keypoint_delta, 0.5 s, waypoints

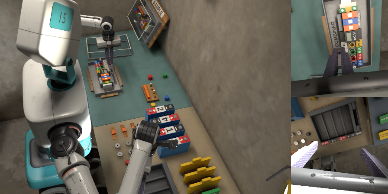R 43 920 451, 0 100 0, -13 0 -99, 128. L -151 1074 1228, 1 100 0, -96 1 -29, 9. Base. Camera 1187, 4 75 66, 100 -6 0

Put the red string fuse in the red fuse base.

L442509539509500502492500497 B500500500
